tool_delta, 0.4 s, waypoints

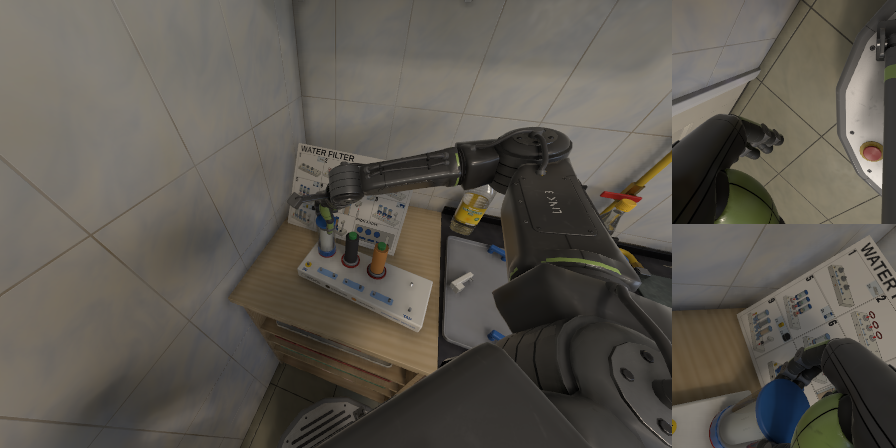R -28 450 455, 1 100 0, -34 1 94, 49, tips 16 16 124, 24 79 125, 6 79 125, -10 42 57, -22 42 51. L -235 957 -185, 54 61 -59, 69 -71 -10, 96, tips 15 12 123, 21 -106 124, 4 -106 125, -13 -107 122, -28 -104 102. Base. Head -25 45. Camera 1444, 0 71 71, 100 0 0

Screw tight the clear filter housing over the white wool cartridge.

R500502498499500594484t501523495i499488498m500487496r500501499l500500500 L500500500500500500500 B500500500 E501500
